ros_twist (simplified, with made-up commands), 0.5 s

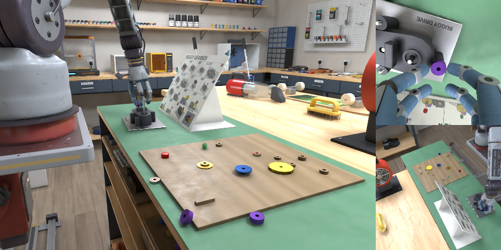R 574 550 75, 13 1 -99, -21 98 -1, 26, tips 18 -21 147, 18 21 147, -18 18 146, -18 -18 146. Base. Camera 288 -566 289, 39 88 -27, 91 -41 0

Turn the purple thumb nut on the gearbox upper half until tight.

twist: {linear: {x: 0.001, y: 0.000, z: 0.015}, angular: {x: 0.05, y: 0.09, z: 0.00}}
gripper: {position: 0.025}
thumb: {thumb_x: 0.000, thumb_y: 0.000, thumb_z: 0.000}
index: {index_x: 0.000, index_y: -0.002, index_z: 0.000}
middle: {middle_x: 0.000, middle_y: 0.002, middle_z: 0.001}
ring: {ring_x: 0.000, ring_y: -0.002, ring_z: 0.001}
cmd_vel: {linear: {x: 0.000, y: 0.000}, angular: {z: 0.000}}
